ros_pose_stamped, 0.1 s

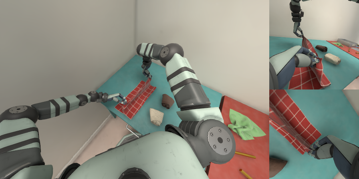R 517 -301 920, -66 -36 -66, 57 33 -75, 0, tips 13 35 105, 19 43 106, 3 41 105, -11 38 103. L 370 -38 922, -75 -49 -44, -51 86 -7, 0, tips 15 -42 104, 17 -54 105, 3 -43 107, -10 -43 102. Base. Head -20 58. Camera 121 -24 1490, 49 -18 -85, -34 -94 0
right_pose: {position: {x: 0.5169, y: -0.3014, z: 0.9204}, orientation: {x: -0.459, y: -0.786, z: 0.355, w: 0.212}}
right_gripper: {position: 0.0000}
right_thumb: {thumb_x: 0.0134, thumb_y: 0.0349, thumb_z: 0.1046}
right_index: {index_x: 0.0187, index_y: 0.0425, index_z: 0.1056}
right_middle: {middle_x: 0.0033, middle_y: 0.0406, middle_z: 0.1053}
right_ring: {ring_x: -0.0106, ring_y: 0.0384, ring_z: 0.1026}
left_pose: {position: {x: 0.3704, y: -0.0377, z: 0.9219}, orientation: {x: 0.208, y: -0.824, z: 0.169, w: 0.500}}
left_gripper: {position: 0.0000}
left_thumb: {thumb_x: 0.0152, thumb_y: -0.0425, thumb_z: 0.1037}
left_index: {index_x: 0.0174, index_y: -0.0545, index_z: 0.1050}
left_middle: {middle_x: 0.0035, middle_y: -0.0428, middle_z: 0.1070}
left_ring: {ring_x: -0.0103, ring_y: -0.0426, ring_z: 0.1016}
base: {forward: 0.0000, left: 0.0000, turn_left: 0.000}
head: {pan: -0.349, tilt: 1.012}

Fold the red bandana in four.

right_pose: {position: {x: 0.5088, y: -0.3067, z: 0.9253}, orientation: {x: -0.461, y: -0.790, z: 0.346, w: 0.207}}
right_thumb: {thumb_x: 0.0150, thumb_y: 0.0533, thumb_z: 0.0968}
right_index: {index_x: 0.0162, index_y: 0.0291, index_z: 0.0995}
right_middle: {middle_x: 0.0038, middle_y: 0.0352, middle_z: 0.1028}
right_ring: {ring_x: -0.0106, ring_y: 0.0390, ring_z: 0.1025}
left_pose: {position: {x: 0.3627, y: -0.0423, z: 0.9267}, orientation: {x: 0.207, y: -0.832, z: 0.162, w: 0.489}}
left_gripper: {position: 0.0002}
left_thumb: {thumb_x: 0.0145, thumb_y: -0.0550, thumb_z: 0.0972}
left_index: {index_x: 0.0175, index_y: -0.0472, index_z: 0.1032}
left_middle: {middle_x: 0.0041, middle_y: -0.0343, middle_z: 0.1028}
left_ring: {ring_x: -0.0104, ring_y: -0.0426, ring_z: 0.1016}
base: {forward: 0.0000, left: -0.0001, turn_left: 0.000}
head: {pan: -0.350, tilt: 1.012}
